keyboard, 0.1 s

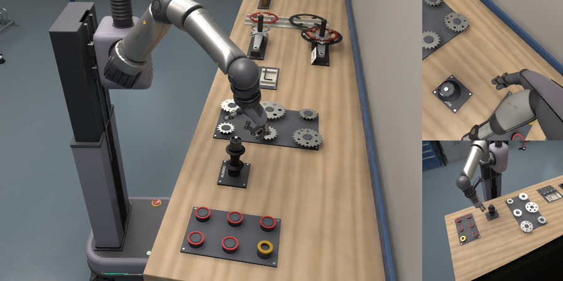R 87 673 917, -43 84 33, 88 47 -8, 81, tips 13 -11 103, 20 89 104, 5 90 105, -8 34 55. Base. Camera 916, 0 62 79, 100 0 0

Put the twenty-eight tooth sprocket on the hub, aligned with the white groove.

> d11 f10 w23 k1 e2 j4
